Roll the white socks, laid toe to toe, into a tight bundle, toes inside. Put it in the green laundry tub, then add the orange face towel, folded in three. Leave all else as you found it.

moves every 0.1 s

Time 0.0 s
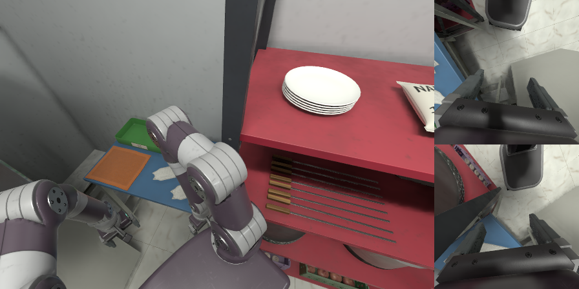C549 R488702311499600501430500429094e474578326 L410705301500600499430500429094e419582279

R500499499 L500499499
B503501497
B509505489
B518511478
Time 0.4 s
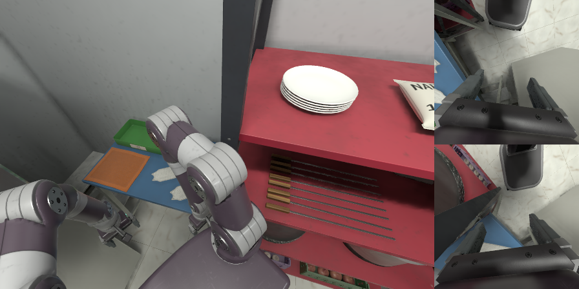C549 R487702312499600501430500429094e472578326 L409705301500600499430500429094e418582278

B528516467
B536520458
B543523450
B549525443
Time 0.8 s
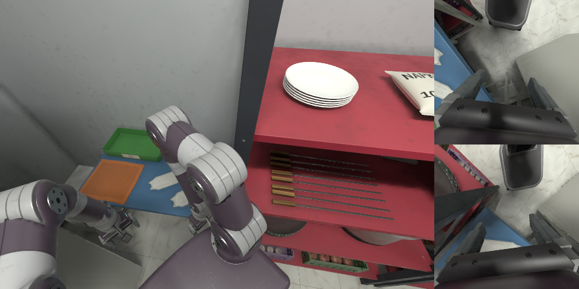C549 R488702312499600501430500429094e475578325 L410705302500600499430500429094e421582277

B554527437
B557529434
B559530432
B559530432
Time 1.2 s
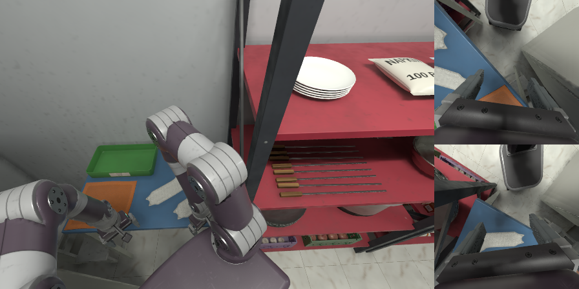C549 R488702312499600501430500429094e475578325 L410705301501600499430500429094e422582276

B557529433
B555528436
B550526442
B544523449
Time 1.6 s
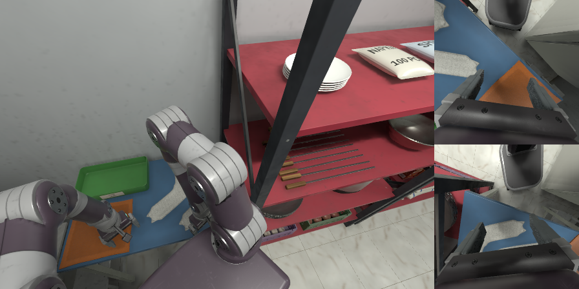C549 R488702311500600500430500429094e476578325 L410705301501600499430500429094e422582276

B536519457
B528516466
B519511477
B510506488
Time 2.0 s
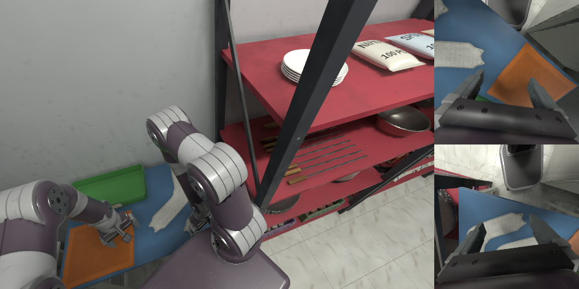C549 R489702311500600500430500429094e476578325 L411705301501600499430500429094e421582278

hold
hold
hold
R500500500 L500500500
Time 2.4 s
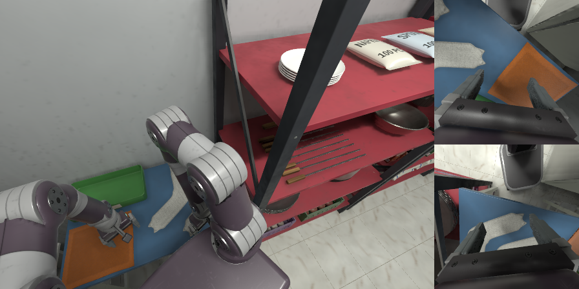C549 R488702311499600501430500429094e473578326 L410705301500600499430500429094e419582279

hold
hold
hold
hold
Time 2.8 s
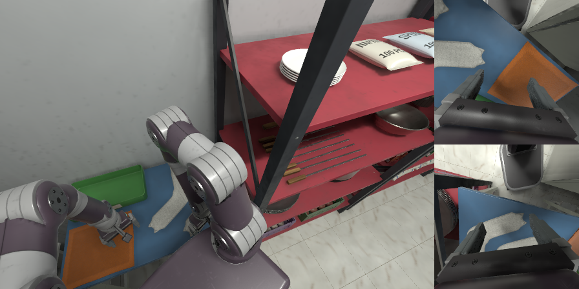C549 R488702311499600500430500429094e474578326 L410705301501600499430500429094e420582279

R489499519500500500490 L510482501500505500490
R477498539500502500483 L518467503500510500483
R476493544500510500500 L519465503500511500500
R479488542500519500495 L517469503500509500495
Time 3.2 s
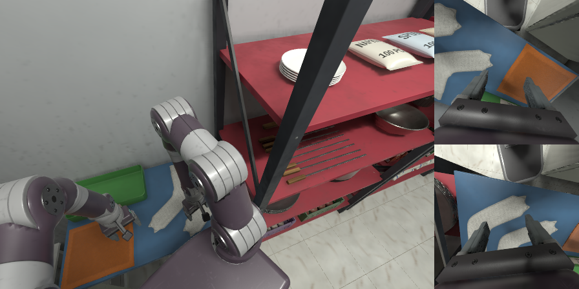C549 R480700325500600500425500434077e477574329 L416695302500600499422500437077e425573276

R481481537501529500500 L514473502500508500500
R483476533501535500495 L512477501500507500495
R486477528500534500500 L510482500500505500500
R489481524500529500500 L508485500500504500500
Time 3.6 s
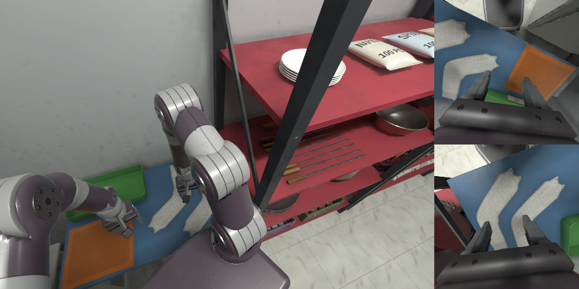C549 R472690341499600500402499481067e481566329 L421684304500600500416499446067e430565272

R490482523501527499496 L507485501500505500496
R488479527501532499500 L508483501500505499500
R486475531500537500495 L510481501500505499495
R485474533500540500500 L511480500500506500500
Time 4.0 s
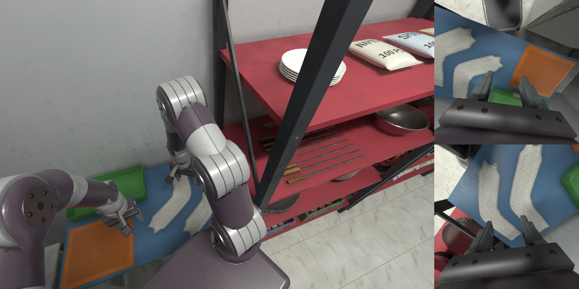C549 R467681354500600500405500532058e483561329 L425677304500600500412500453058e433560269

R485474533501540500495 L512479501500506500495
R485473533501540500500e500494506 L511479501500506500500e505494494
R485473533500540500495 L511479501500506500495
R484474534500540500500 L511479501501506500500
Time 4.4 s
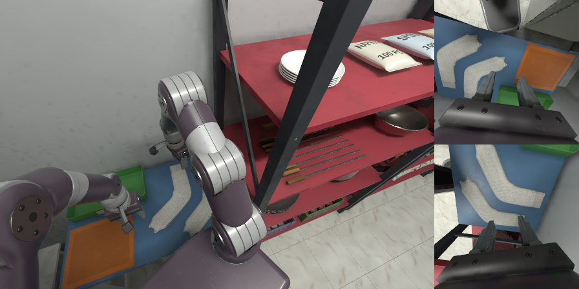C549 R461671367500600500435500576048e483559331 L429670305500600500408500460048e437556264

R486477530501537500500 L510482500500506500500
R491484518501523500500 L506488499
R497494505
hold
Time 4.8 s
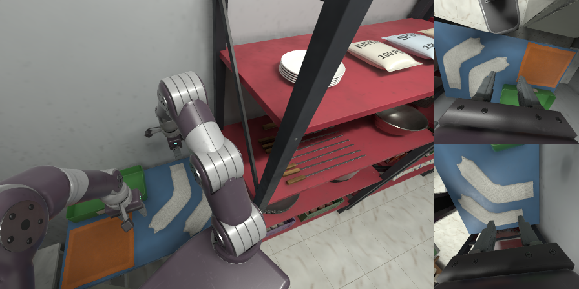C549 R457665376500600500466500594048e483560332 L432664306500600500406500465048e439553261

R500499498500500500500
L500499499
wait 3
L500499498
R500498497 L500499497
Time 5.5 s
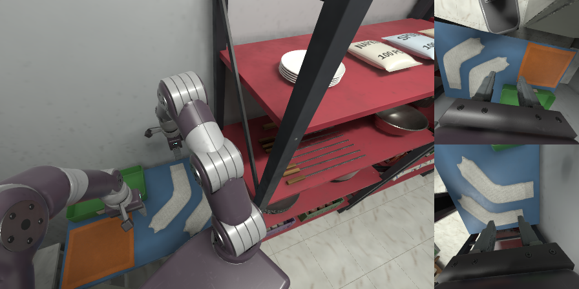C549 R457665376500600500466500594048e483560332 L432664306500600500406500465048e440553261

hold
hold
hold
Re500501499 Le500501500
R501502498e500504499 L500502498e500504500
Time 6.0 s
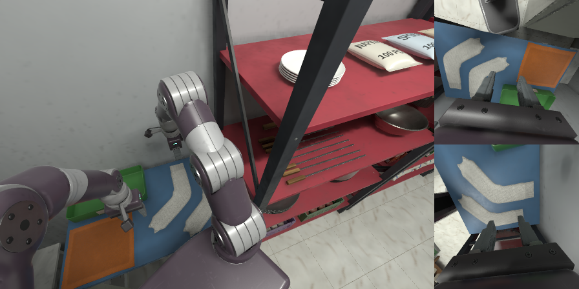C549 R457664376500600500466500594048e483560332 L432664306500600500406500465048e440553261

R501508498e500510500 L500508498e500509500
R500515499e499515501 L500515499e500515502
R500520499e498518502 L500520499e499518504
R500518499e499517502 L500518499e500517503
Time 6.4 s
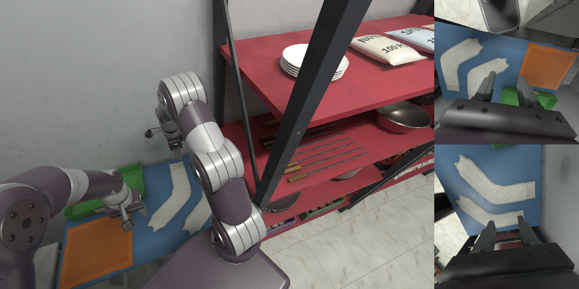C549 R457666376500600500466500594048e483561333 L432665306500600500406500465048e439553262

R500515498e499515500 L500515498e500515501
R500512498e500514499 L500513498e500514500
R500512498e500515500 L500513498e500515500
R500513498e500515500 L500513498e500515500
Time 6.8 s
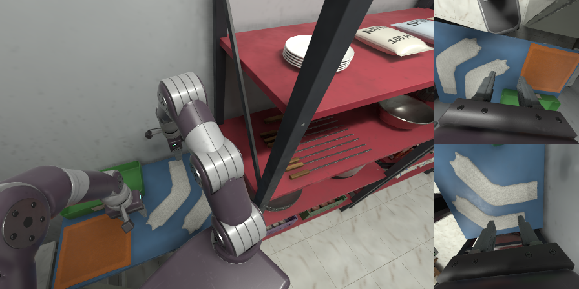C549 R457666376500600500466500594048e483561333 L432666305500600500406500465048e439553262

R500515498e499515500 L500514499e500515500
R500513499e500515500 L500514499e500515500
R500514499e500515500 L500514499e500515500
R500513499e500515500 L501514498e500515500
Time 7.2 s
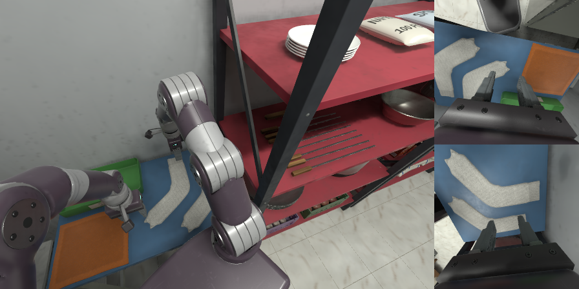C549 R457666376500600500466500594048e483561333 L432666305500600500406500465048e439553262

R500513498e500515500 L501514498e500515500
R500513499e500515500 L500513499e500515500
R500514499e500515500 L500514499e500515501
R500514499e500515500 L500514499e500515501
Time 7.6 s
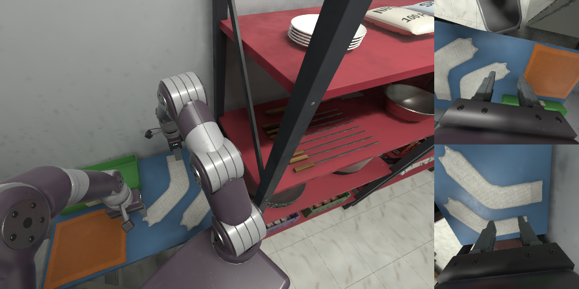C549 R457666376500600500466500594048e483561333 L432666306500600500406500465048e439553262

R500513498e500515500 L500514498e500515500
R500513498e500514500 L500513499e500515500
R500510498e500513499 L500511498e500513499
R500504499e501509498 Le500508497
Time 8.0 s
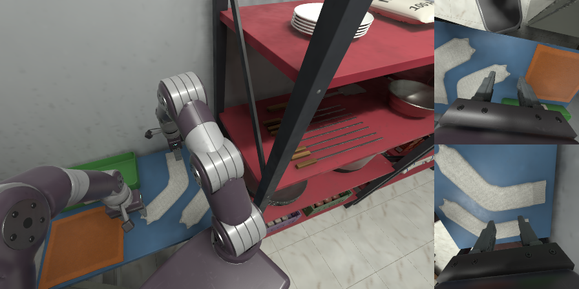C549 R457665376500600500466500594048e483561332 L432665305500600500406500465048e439553262

Re501504499
L500499499
hold
hold
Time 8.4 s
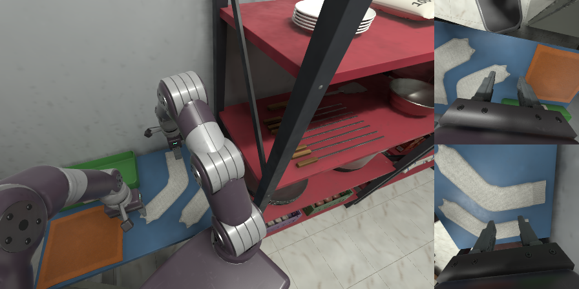C549 R457664376500600500466500594048e483560332 L432664305500600500406500465048e439552261

R511510511 L518511503501492499500
R521521524499499499500 L536522506502483498500
R525525530498499499500 L544526508502480498500
R525525530498499499500 L544526509502480498500
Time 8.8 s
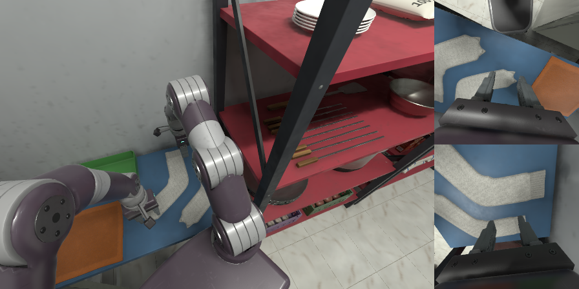C549 R464671384501600498465503594048e486567340 L444672308501600502415502447048e445557267

R524525529498499499500 L543527508502479497500
R524524529499499499500 L542526506502479497500
R524523529499499499500 L542526507503479497500
R522522527499499499500 L540524507502481497500
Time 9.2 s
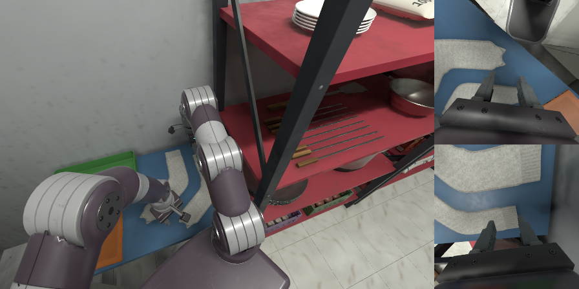C549 R475682397503600494463507593048e490581351 L463683312503600505435505424048e456565274

R514514517500499500500 L526515503501488498500
R505504505
hold
L499499498501500499500
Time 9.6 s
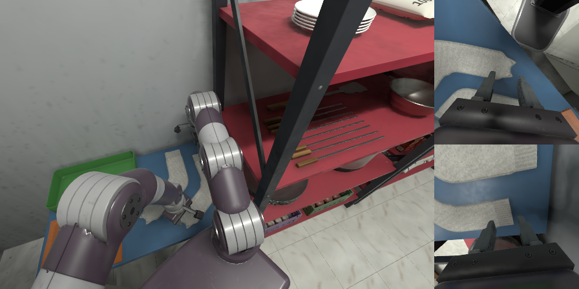C549 R478686402502600493463507592048e492586353 L469687312503600506444506417048e459569275

hold
hold
hold
hold
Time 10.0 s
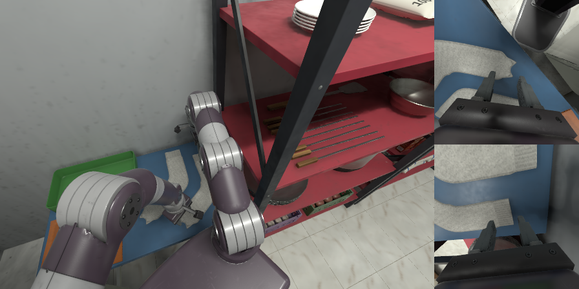C549 R478686402503600494463507593048e492586353 L469688313504600506444507417048e459569275

R500509497 L500509499
R501519497 L500520499
R502523497500501500500 L501524500
R502523497 L501523500
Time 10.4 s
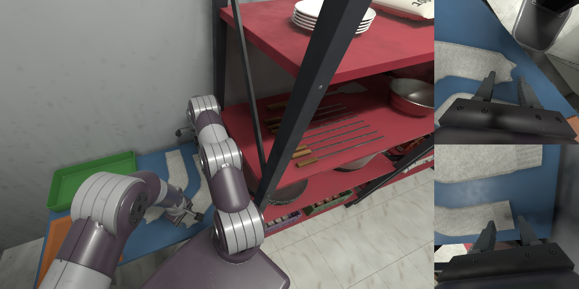C549 R478692402503600494463507593048e492590355 L469693313504600506444507417048e460574279

R502523496 L500523499
R502520496501501500488 L500521499501500500488
R501512496 L501512500
R501504496500500500483 L502503501500500500477
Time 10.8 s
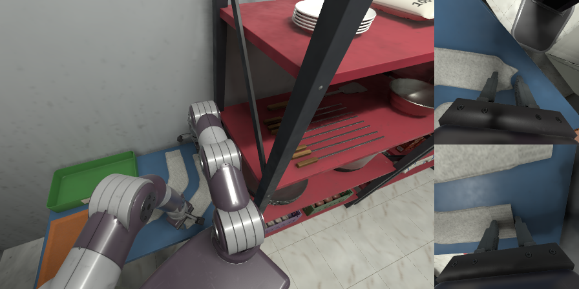C549 R479701401502600495464506593036e492596357 L469703313503600506444507417036e461581282

L503503502
R502503494499500499490 L503503502501500499490
R502503493499500499490 L503503502502500499490
R502503495499499500493 L502503500501500500493
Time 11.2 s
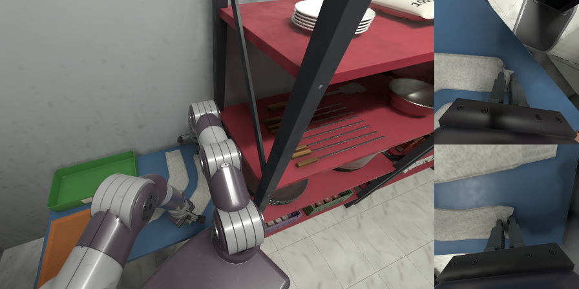C549 R479701400503600495464506593014e491595357 L470703315504600506444507418015e461581283

R502503495499499500493 L502503501500500500492
R501504497 L502503502500500500493
R501504497499500500495
hold
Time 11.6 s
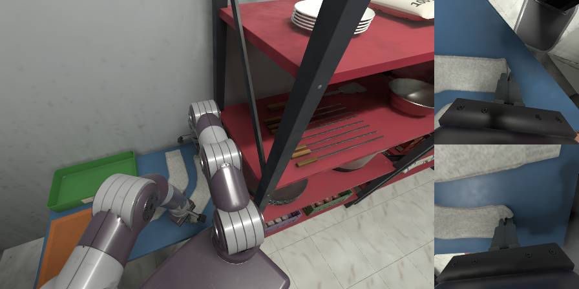C549 R480701400502600494464506593003e492595357 L470703316504600506443507418004e461582283

R501504497500500499500
hold
hold
R498487497500500500500 L497486499
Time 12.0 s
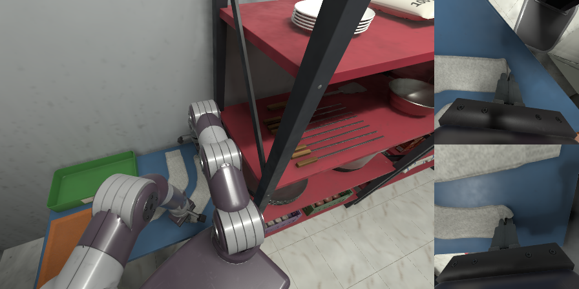C549 R480701400503600494464506593003e492595357 L470703316504600506444507418004e461582283

R494470496501500501500 L493470501
R489462498504501501500 L488464501
R484467497505501502500 L482468500
R474479499508501503500 L471480502500501500500
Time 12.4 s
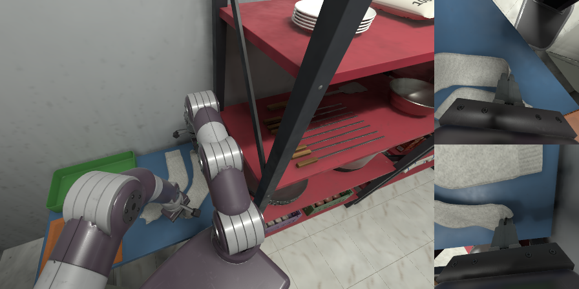C549 R475688398501600499465501594003e490583351 L465689316504600507444508418004e457571278

R465491502510501504500 L461492503
R462501503511501504500 L458501503500501500500
R463506503511501504500 L459506502500502501500
R467510503510501504500 L462511501
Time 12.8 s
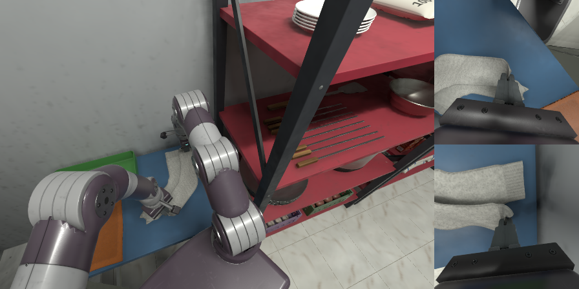C549 R460688400496599514467485593003e483581347 L448689318505600506442508419004e446571278

R469513504509500504500 L465514500500501501500
R472515504508500503500 L468516499
R475516503506501502500 L471517500500501500500
R478517503 L475518499
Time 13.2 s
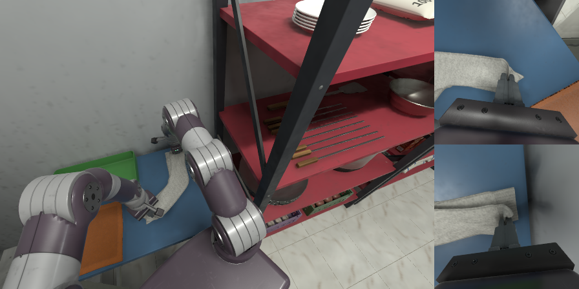C549 R447694402492597525468474591003e476588346 L434696318505600506440508420004e436577281

R482516503502500501511 L479517498500501501511
R489508503 L487510497
R495499504501500501520 L494502495501500501514
R498496505 L496498493
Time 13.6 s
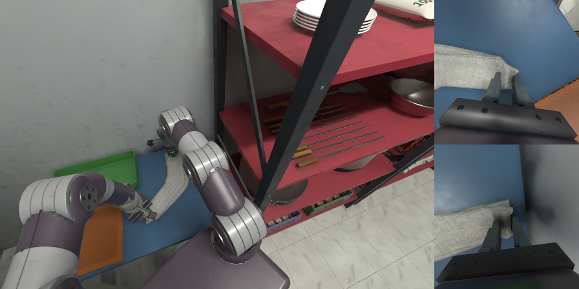C549 R442698404491596526469472591028e473594346 L428701317504600506440507421028e432581282

R499494504500500500503 L496496493500500500504
R499483503 L497485495
R499473499499500500508 L499473497500500500511
R500476484494500498500 L501473499
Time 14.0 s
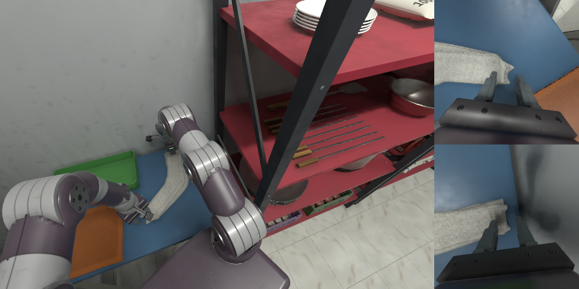C549 R441692405491596526469473591039e474590346 L427694315504600506440507421043e432575278

R501486469488500496511 L503478501501500499515
R502495458484500494500 L504483504502500498500
R502500455482500494500 L504487505
R501501470488500496500 L502492503501500499500
